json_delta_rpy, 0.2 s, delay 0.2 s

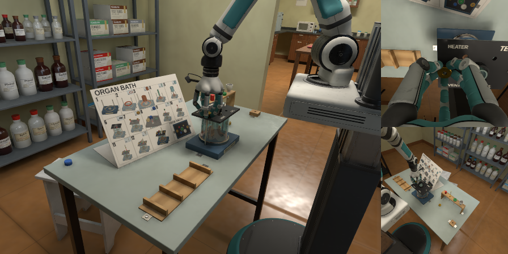R 446 127 177, -1 0 -100, -86 -50 0, 23, tips 0 -19 147, 19 -6 146, 12 16 147, -11 16 147, -18 -7 146. Base. Camera 119 1001 552, 37 -82 -43, -90 -43 5

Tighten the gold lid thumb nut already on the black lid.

{"arm": {"position": {"x": 0.1, "y": 0.6, "z": 0.3}, "grip": 0.18, "thumb": {"thumb_x": 0.0, "thumb_y": -2.2, "thumb_z": -0.4}, "index": {"index_x": 2.6, "index_y": -1.6, "index_z": -0.6}, "middle": {"middle_x": 1.0, "middle_y": 2.1, "middle_z": -0.6}, "ring": {"ring_x": -1.5, "ring_y": 0.7, "ring_z": -0.3}, "little": {"little_x": -2.7, "little_y": -0.5, "little_z": -0.5}}}
